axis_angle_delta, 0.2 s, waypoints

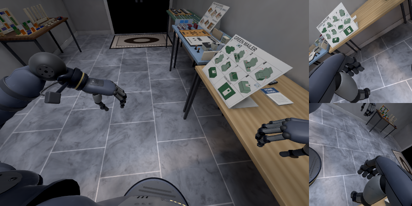R 298 -332 954, 3 7 -100, 40 91 7, 46, tips 15 17 124, 21 77 126, 4 77 125, -12 78 122, -27 80 109. L 387 213 955, 3 -6 -100, -40 91 -7, 45, tips 15 -17 124, 21 -77 126, 4 -77 125, -13 -78 122, -27 -80 109. Base. Head 8 49. Camera 127 11 1302, 65 9 -75, 14 -99 0

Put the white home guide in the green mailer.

right position: 0.1 0.0 0.0; rotation: 0.22 -0.19 -0.96 0.3; gripper: 4.6; thumb: 0.0 -0.1 0.0; index: 0.0 0.0 0.0; middle: 0.1 0.0 0.0; ring: 0.0 0.0 0.0; little: 0.0 0.0 0.0
left position: 0.0 -0.1 0.0; rotation: 0.72 0.69 -0.05 0.8; gripper: 4.6; thumb: 0.0 -0.1 0.0; index: 0.0 0.0 0.0; middle: 0.0 0.0 0.1; ring: 0.0 0.0 0.0
base: 0.0 0.0 12.7
head: -0.2 0.0
